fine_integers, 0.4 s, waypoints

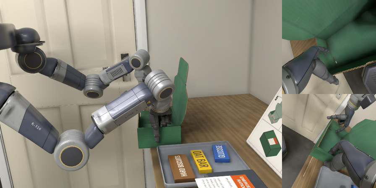R 544 -22 861, -1 1 -100, 9 100 0, 9, tips 14 28 124, 22 51 126, 7 53 125, -10 44 56, -22 41 51. L 524 200 861, -43 9 -90, -90 -13 42, 96, tips 15 12 123, 24 -106 124, 6 -106 125, -10 -40 66, -21 -39 60. Base. Camera 472 -860 1247, 3 96 -27, 100 -5 -6
54350,-2210,86099,-1453,-31303,-80,943,1408,2764,12434,2218,5120,12585,706,5295,12455,-1002,4373,5598,-2235,4132,5111,52404,19985,86072,21315,-19090,-5722,9600,1539,1225,12290,2400,-10640,12360,628,-10629,12544,-972,-4011,6570,-2145,-3885,5975,0,0,0

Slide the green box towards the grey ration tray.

54140,-2399,87099,-1419,-31286,-185,3141,1529,2406,12438,2336,6986,12488,638,6872,12531,-995,4164,6123,-2157,4028,5485,52227,19944,85641,21053,-19123,-5947,9586,1535,1202,12307,2197,-10125,12561,758,-11251,12528,-974,-4011,6570,-2102,-3896,5969,-23,-20,0
